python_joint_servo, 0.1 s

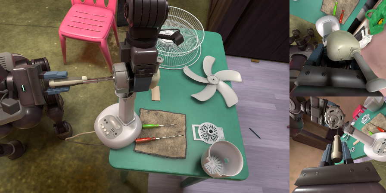R joints 57 2 -66 89 11 -15 86, 457 337 1024, 21 98 -4, 63 -17 -76, 25. L joints 64 102 -71 104 104 -59 93, 531 515 1053, 20 -12 -97, 96 -19 22, 74. Torso joints 246. Camera 788 368 1447, -42 30 -86, 43 90 10
right.servo_j([1.000, 0.034, -1.152, 1.548, 0.184, -0.267, 1.493])
right.gripper.move(0.025)
left.servo_j([1.114, 1.784, -1.240, 1.817, 1.821, -1.034, 1.631])
left.gripper.move(0.074)
torso.move(0.246)

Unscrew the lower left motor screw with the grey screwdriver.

right.servo_j([1.003, 0.020, -1.151, 1.533, 0.179, -0.264, 1.488])
right.gripper.move(0.000)
left.servo_j([1.115, 1.784, -1.235, 1.815, 1.852, -1.040, 1.621])
left.gripper.move(0.065)
